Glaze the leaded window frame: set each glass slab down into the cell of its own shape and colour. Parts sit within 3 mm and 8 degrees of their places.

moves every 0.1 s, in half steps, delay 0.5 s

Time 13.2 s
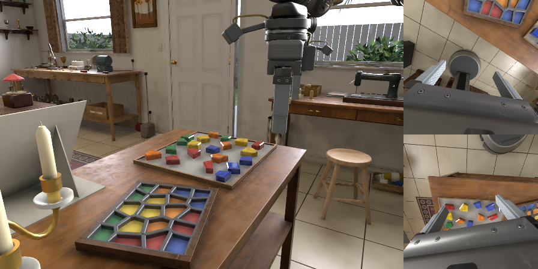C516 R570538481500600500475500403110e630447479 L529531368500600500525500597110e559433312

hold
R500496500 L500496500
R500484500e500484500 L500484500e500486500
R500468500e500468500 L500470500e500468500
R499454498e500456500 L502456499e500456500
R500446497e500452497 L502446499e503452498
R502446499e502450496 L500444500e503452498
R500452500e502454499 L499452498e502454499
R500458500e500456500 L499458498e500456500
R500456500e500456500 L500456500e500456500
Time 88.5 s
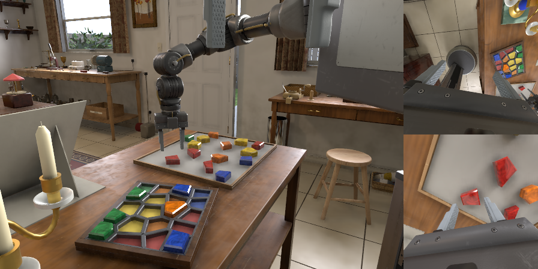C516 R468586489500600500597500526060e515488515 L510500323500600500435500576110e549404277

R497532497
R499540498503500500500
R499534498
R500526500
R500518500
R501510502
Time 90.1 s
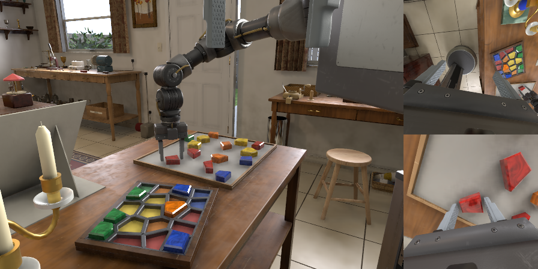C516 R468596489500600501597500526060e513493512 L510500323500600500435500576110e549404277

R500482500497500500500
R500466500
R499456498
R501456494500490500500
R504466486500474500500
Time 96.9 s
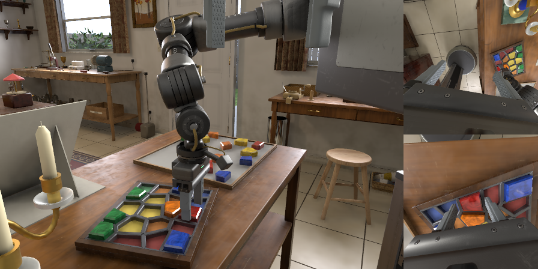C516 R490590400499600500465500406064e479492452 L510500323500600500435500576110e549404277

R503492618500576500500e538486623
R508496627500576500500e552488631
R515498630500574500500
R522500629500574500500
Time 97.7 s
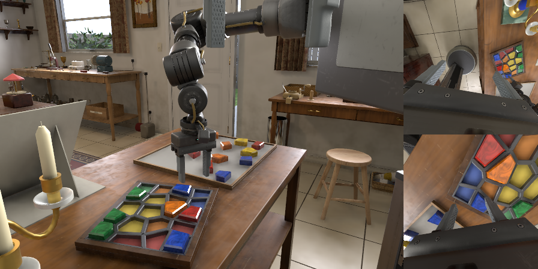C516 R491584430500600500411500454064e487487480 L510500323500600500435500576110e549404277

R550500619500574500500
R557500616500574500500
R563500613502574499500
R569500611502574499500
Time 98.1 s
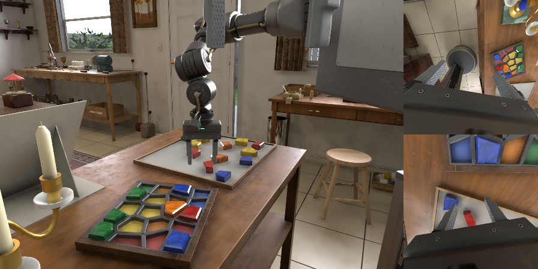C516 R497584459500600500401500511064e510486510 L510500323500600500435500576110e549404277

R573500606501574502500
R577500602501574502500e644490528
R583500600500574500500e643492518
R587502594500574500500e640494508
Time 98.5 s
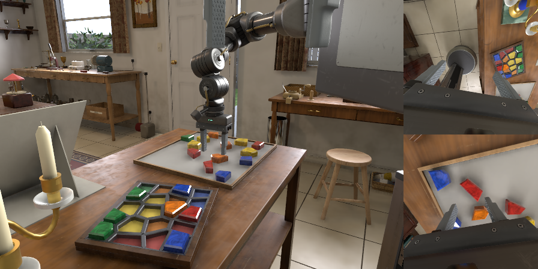C516 R509585482500600500420501560064e536484527 L510500323500600500435500576110e549404277

R593502592502574499500e634490500
R592504585502574499500e618490490
R593506579500574500500e613490483
R583506567500568500500e595496480
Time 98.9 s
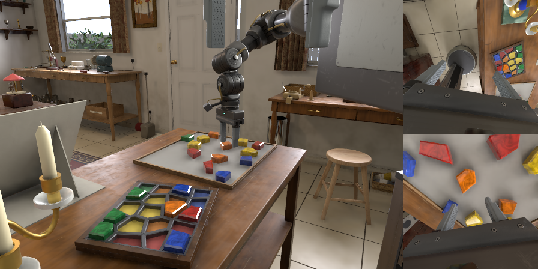C516 R522585501500600500455500589064e558482533 L510500323500600500435500576110e549404277

R568506553500556500500
R542504533502538499500
R520502515502518499500
hold
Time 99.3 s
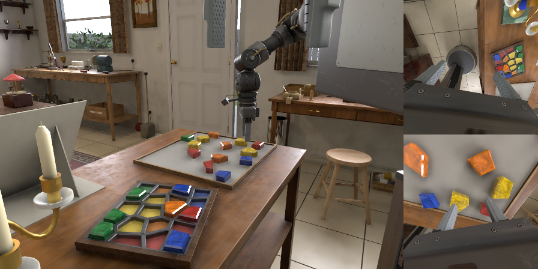C516 R540585519500600500506500600064e585480533 L510500323500600500435500576110e549404277

hold
R499500498500500500500
R500502497
R499516493501502502500
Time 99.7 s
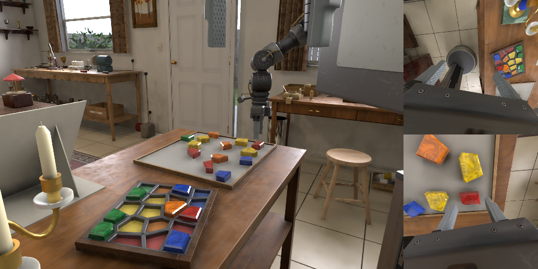C516 R553586529500600499540500592064e601479530 L510500323500600500435500576110e549404277

R497530490
R497536493
R499534498
R500528500
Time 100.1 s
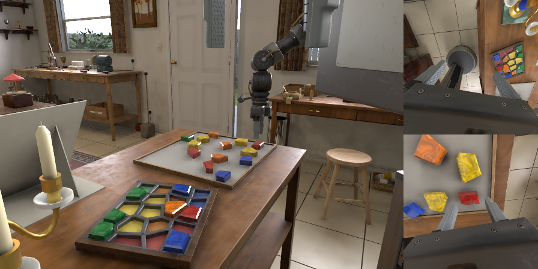C516 R553587529500600500541500591064e601479530 L510500323500600500435500576110e549404277

R500520500
hold
R500502500
hold
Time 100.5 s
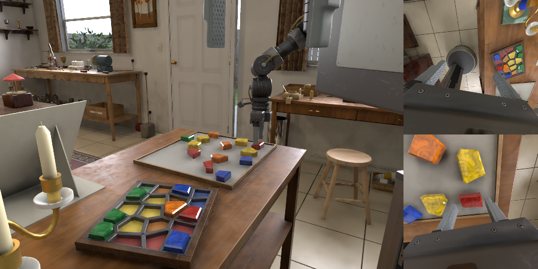C516 R552592527500600500541500591064e599482530 L510500323500600500435500576110e549404277

hold
R500500500500500500460
R500500500500500500460
R500500500500500500460
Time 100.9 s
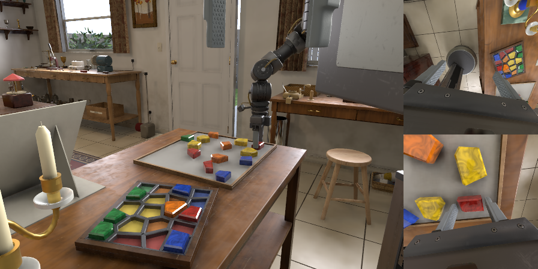C516 R552596527500600500541500591064e597484531 L510500323500600500435500576110e549404277

R500500500500500500460
R500498500500500500490
R500498500500500500490e506506498
R502494499500500500490
R502482499
R502468499
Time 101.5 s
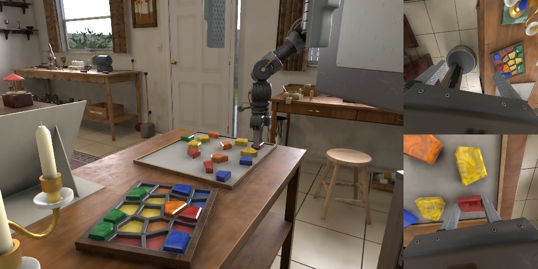C516 R552596527500600500541500591051e597484531 L510500323500600500435500576110e549404277

R500456500
R492454493500504500500
R480462485500510500500
R462470469500518500500
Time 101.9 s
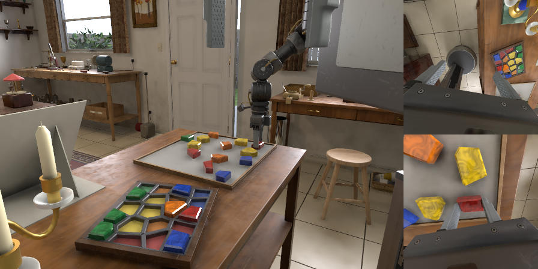C516 R552595527500600500541500591051e598484530 L510500323500600500435500576110e549404277

R441476453500524500500e454508514
R423480436500528500500
R411488422500528500500
R408494412500530500500
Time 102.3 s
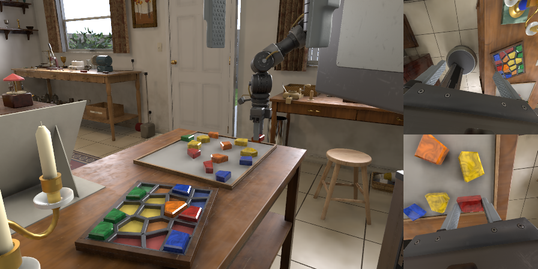C516 R552587527500600500543500590051e600480530 L510500323500600500435500576110e549404277

R410496408498530501500
R413498406498530501500
R418498402500530500500
R424498400500530500500
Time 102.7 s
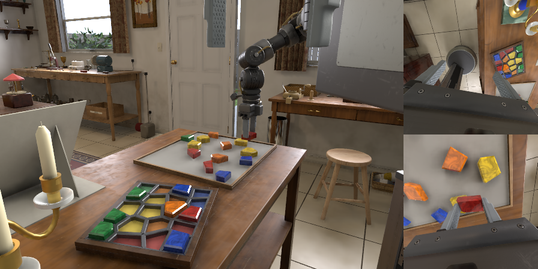C516 R537582514500600501560500580051e585481533 L510500323500600500435500576110e549404277

R426500395499530498500
R430500392497530500500
R433498389500530500500e356504434
R441498389500530500500e362500419
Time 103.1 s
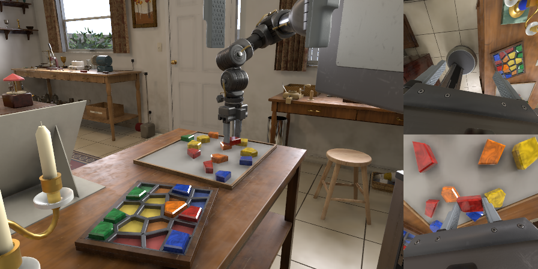C516 R521582498499600500573500568051e564482534 L510500323500600500435500576110e549404277

R445498385500530500500e371502411
R451500383498530501500e385502405
R456500379498530501500e394506398
R460500381500530500500e403506390
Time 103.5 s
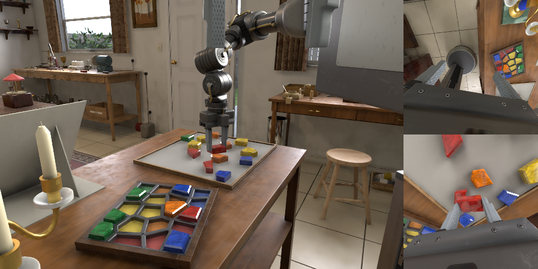C516 R506582477500600500586500552051e534484526 L510500323500600500435500576110e549404277

R466500378500530500500e414508384
R469502376500530500500
R476502375500530500500
R481504374498530501500
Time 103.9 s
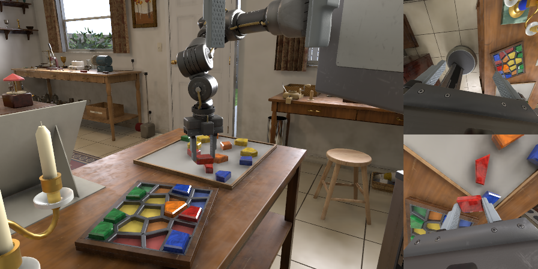C516 R494582450500600500595500530051e502484503 L510500323500600500435500576110e549404277

R485506373498530501500
R489510375500528500500e466514376
R492512378500528500500e476516378
R497514394500526500500e487518395
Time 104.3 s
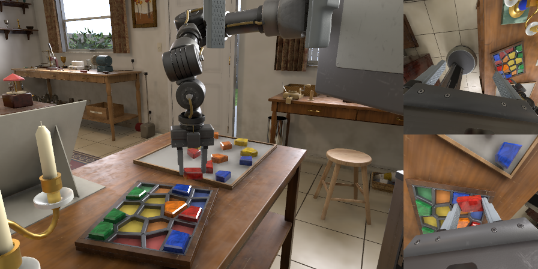C516 R488582428500600501599500513051e489486485 L510500323500600500435500576110e549404277

R500516418498524501500e494516420
R501512448498516501500e498514447
R502506477
hold
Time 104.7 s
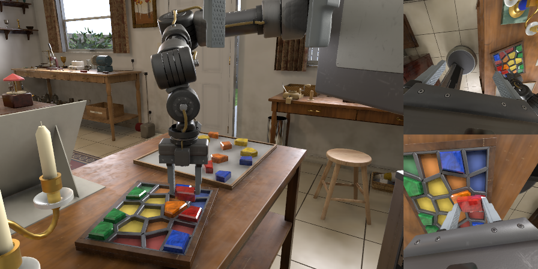C516 R485585400500600501599500490051e479490453 L510500323500600500435500576110e549404277

hold
hold
R498512501500502500500
R497526503
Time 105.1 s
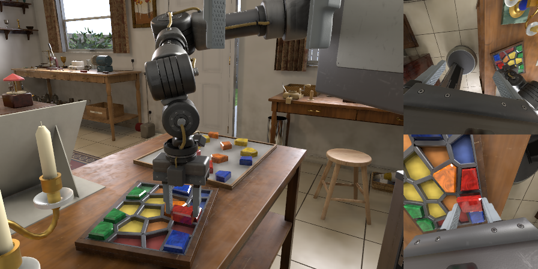C516 R485587388500600501598500478051e478492442 L510500323500600500435500576110e549404277

R497528503500502500500
R498522501
R500518500
R503516500
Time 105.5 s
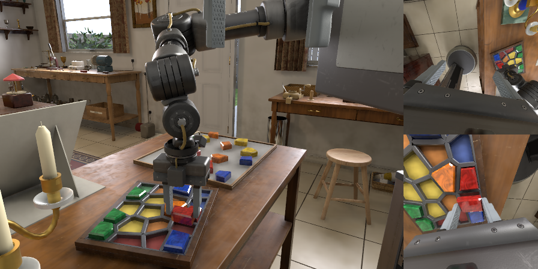C516 R485588388500600500597500477051e478493442 L510500323500600500435500576110e549404277

R501514502
R500508500
R500504500
hold
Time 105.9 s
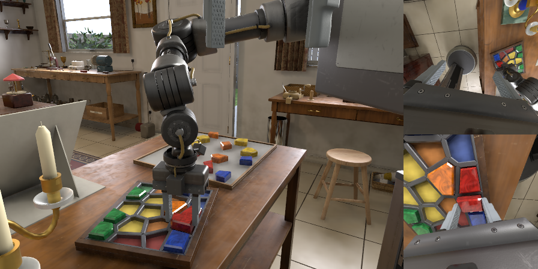C516 R485593388500600500597500477051e479496442 L510500323500600500435500576110e549404277

hold
hold
R500502500500500500510
R500502500500500500508
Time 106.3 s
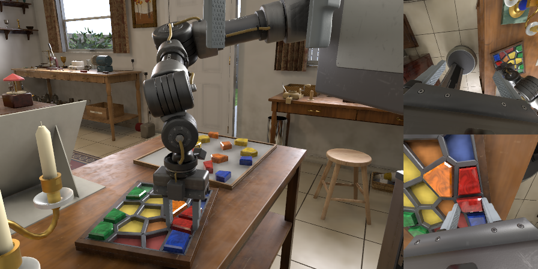C516 R485595388500600500597500477051e479498441 L510500323500600500435500576110e549404277

hold
hold
R500494500
R500486500
R500474500
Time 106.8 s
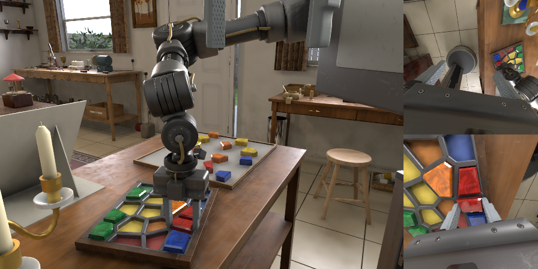C516 R485595388500600500597500477059e479498441 L510500323500600500435500576110e549404277

R501462502
R500460510500496500500
R500470526500492500500
R497480551500486500500
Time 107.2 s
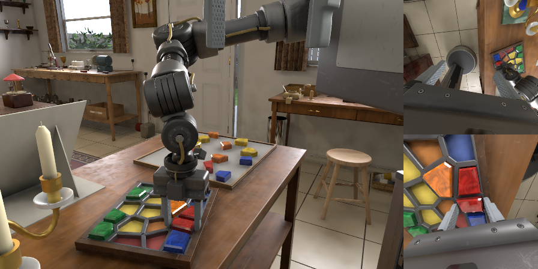C516 R485594388500600500597500477059e479498441 L510500323500600500435500576110e549404277

R498486577500478500500e505478573
R496490601500474500500e511474594
R496492619500474500500
R498496628502474499500
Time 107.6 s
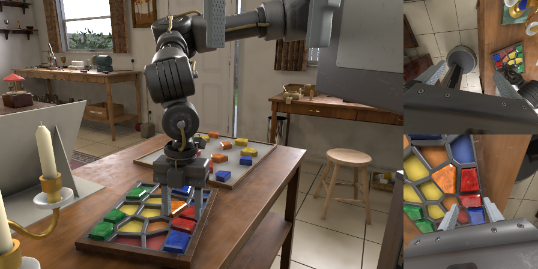C516 R485587390500600500598500479059e478493444 L510500323500600500435500576110e549404277

R498498631502474499500
R496500629500474500500
R495500630500474500500
R496500632500474500500e568482612
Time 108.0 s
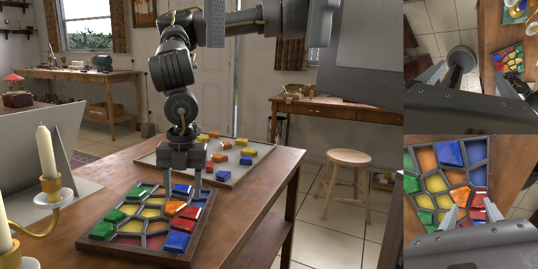C516 R484585405499600500600501493059e479490457 L510500323500600500435500576110e549404277

R498500631500474500500e573480603
R498500631500474500500
R496500629500474500500
R498500631502472499500
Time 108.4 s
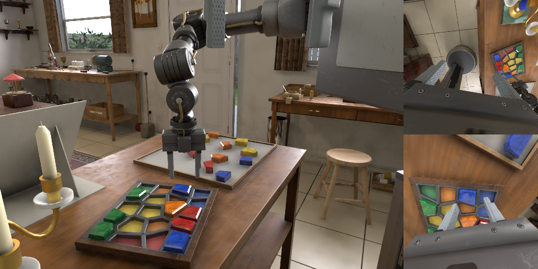C516 R484584432500600500599500512059e488487482 L510500323500600500435500576110e549404277

R495500630501472502500
R496500629501474502500
R496500629501474502500
R496498629500474500500
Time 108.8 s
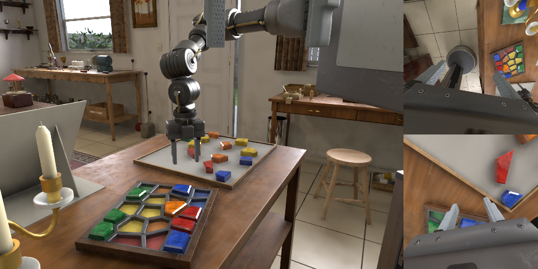C516 R483584458500600500596500529059e503484504 L510500323500600500435500576110e549404277

R496500632500472500500
R496500629500472500500e539494523
R496502629503474500500e524494514
R495500630501474502500
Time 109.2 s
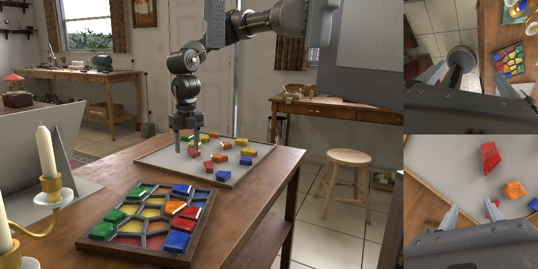C516 R482585485500600500589500546059e519483518 L510500323500600500435500576110e549404277

R496502632501472502500
R496504629501472502500
R496506622503474500500
R497506608502476499500
